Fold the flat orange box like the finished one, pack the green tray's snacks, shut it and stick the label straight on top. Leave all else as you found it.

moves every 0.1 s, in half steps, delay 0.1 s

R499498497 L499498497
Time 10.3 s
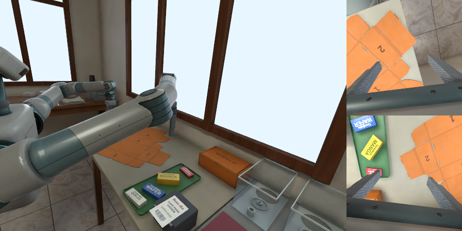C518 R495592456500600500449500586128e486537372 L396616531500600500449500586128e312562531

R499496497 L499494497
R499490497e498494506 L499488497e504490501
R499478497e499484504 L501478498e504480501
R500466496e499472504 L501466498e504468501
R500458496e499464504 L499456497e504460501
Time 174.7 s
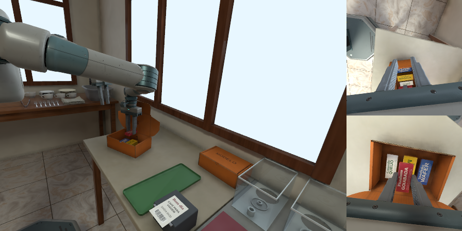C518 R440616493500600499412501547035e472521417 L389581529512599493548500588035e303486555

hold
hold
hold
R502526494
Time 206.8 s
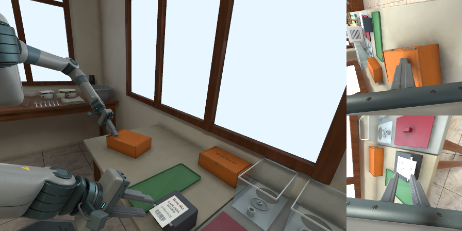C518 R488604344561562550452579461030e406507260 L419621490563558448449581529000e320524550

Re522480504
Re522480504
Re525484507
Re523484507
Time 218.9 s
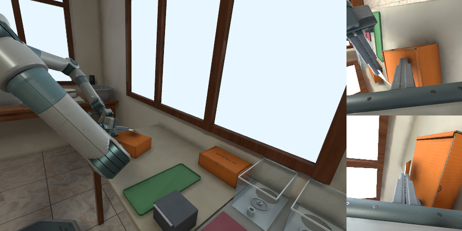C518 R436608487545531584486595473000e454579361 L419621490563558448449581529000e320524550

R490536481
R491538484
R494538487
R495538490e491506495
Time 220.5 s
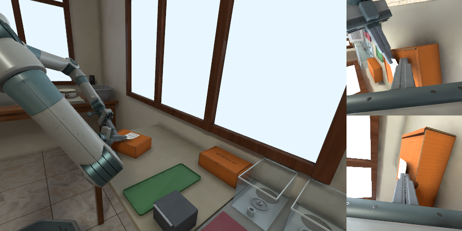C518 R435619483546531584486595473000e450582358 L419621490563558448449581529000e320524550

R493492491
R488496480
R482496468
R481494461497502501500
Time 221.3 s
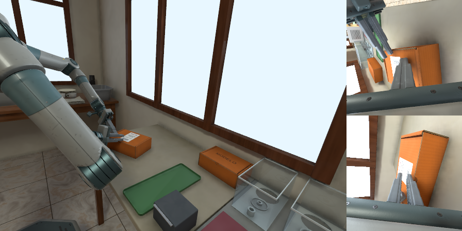C518 R432616478544537582482593467013e452580355 L419621490563558448449581529000e320524550

R544488587487500506500e530472584
R549496591e520478576
R547510591e508486569
R544522581e501492558
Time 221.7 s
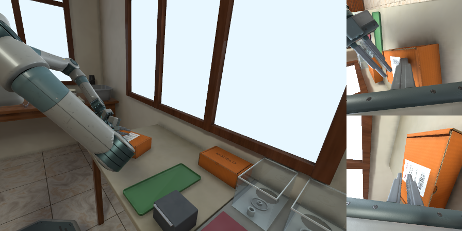C518 R439614492542547578478588459013e457575369 L419621490563558448449581529000e320524550

R529526554
R514526525
R503518503
R497510492
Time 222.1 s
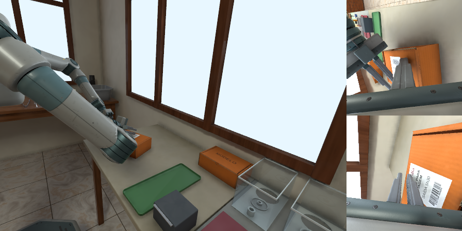C518 R445618503542547578478588458013e457575377 L419621490563558448449581529000e320524550

R489508479
R482508463
R473510447
R471510442
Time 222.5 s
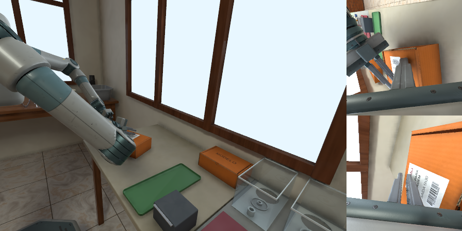C518 R444618502542546578478589460011e456576375 L419621490563558448449581529000e320524550

R469510441
R470510444
R470510444e500502466
R471510442e500500466
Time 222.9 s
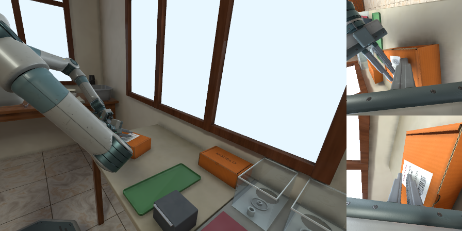C518 R440618493543545579479589460012e455578368 L419621489562558447449581529000e320524550

R469510441e500502466
R470506444 L500504500
R474484449 L500476500
R478460457 L499448502
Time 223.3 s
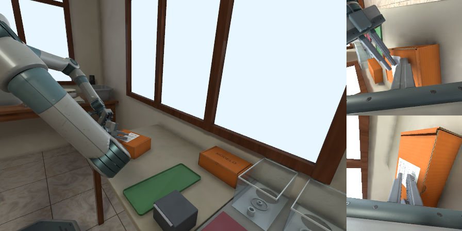C518 R435618485542545578479589460012e455578363 L419621489562558447449581529000e320524550

R482438468 L500444500
R485432473 L498464499
R488452480
hold
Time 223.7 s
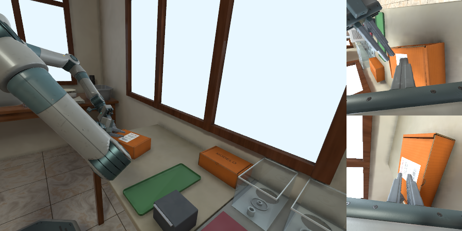C518 R432610479542547578478588458013e456577359 L419614490562559448448580529000e320517552

R499494497
hold
hold
R526488488498510510540 L483472506500500500540
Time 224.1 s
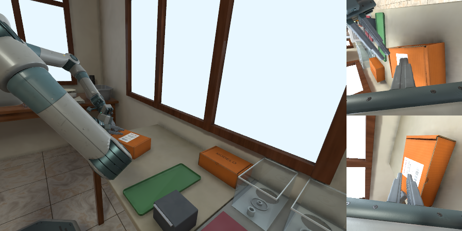C518 R432607478542547578478588458013e456576359 L419613490562559448448580529000e320516552

R554478478497520520540e527470491 L466450517500500500540
R576468469496528528530 L443444532501500498540
R579468466495530530500 L426454538500500500520
R581468467493530529500 L415464542
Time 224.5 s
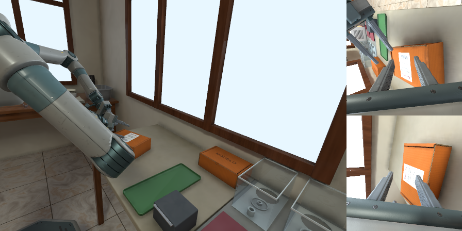C518 R439605475544552573466585460060e460573358 L414607492562559448448580529055e315510554

R579468468493530529500 L414468546
R581468467493530529500 L414470546
R579468468495530530500 L419472544
R579468466495530530500 L444480530
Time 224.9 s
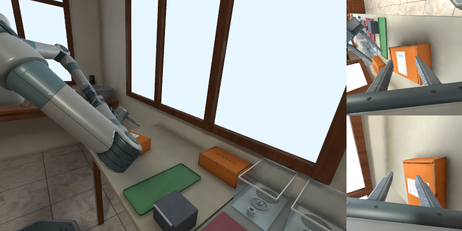C518 R453599469546563563444575465060e465565355 L399602501562559448448580529060e301501556

R574470468496528528500 L470488512500502500500
R552480477497520520500e524464492 L491496501
hold
R506496496
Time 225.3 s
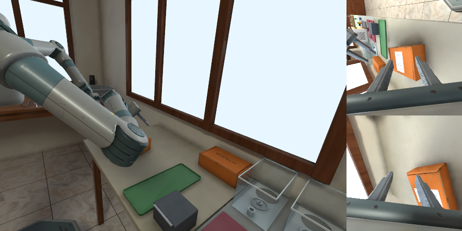C518 R466594464544572554427563474060e470558351 L392599505562559448449581529060e295497556

hold
hold
hold
hold
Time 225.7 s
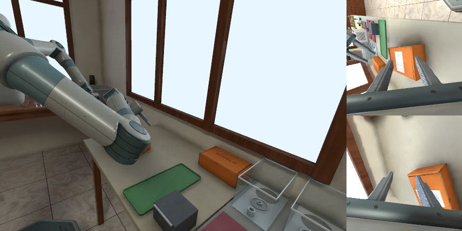C518 R467594464543573553426562475060e471557351 L392599505562559448449581529060e295497556

hold
hold
hold
hold
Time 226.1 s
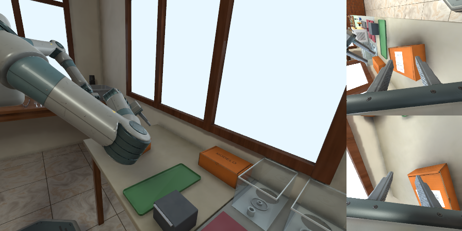C518 R467594464543573553426562474060e471557351 L392599505562559448448580529060e295497556

hold
hold
hold
hold
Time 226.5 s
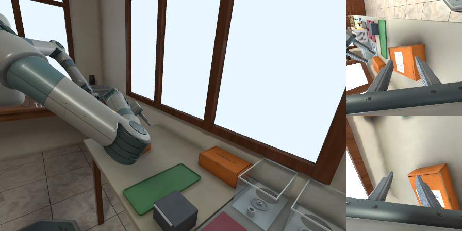C518 R467594464544573553426562474060e471557351 L392599505562559448448580529060e295497556

done
